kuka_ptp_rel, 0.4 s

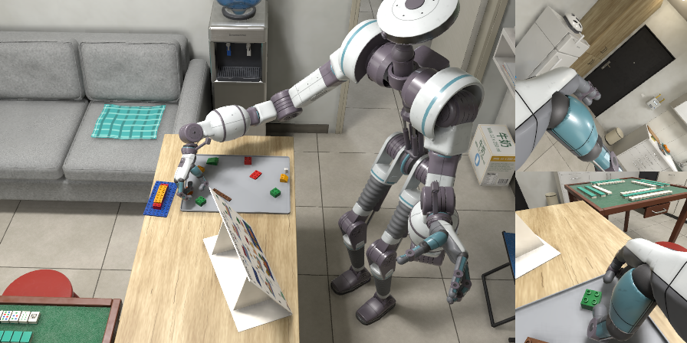R joints 34 36 -6 79 75 -68 -13, 703 -362 35, -15 51 -85, 96 27 -1, 25, tips 24 26 133, 25 90 135, 9 54 93. L joints 31 17 35 138 -11 -78 94, 542 621 525, 96 21 -16, 22 -98 0, 119, tips 21 14 152, 30 -130 154, 6 -130 154. Torso joints 519. Base. Camera 1315 1076 1616, -39 -62 -68, -85 53 0

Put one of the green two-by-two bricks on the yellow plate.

R: PTP_REL {A1 -1.05, A2 -1.28, A3 -0.71, A4 -0.23, A5 -1.12, A6 1.90, A7 -0.77}
R: GRIP(18.1)
R: SET_thumb({thumb_x 0.0, thumb_y 4.6, thumb_z -0.7})
R: SET_index({index_x 0.9, index_y -4.9, index_z 0.1})
L: PTP_REL {A1 0.00, A2 -0.01, A3 -0.02, A4 0.05, A5 -0.02, A6 -0.03, A7 -0.01}
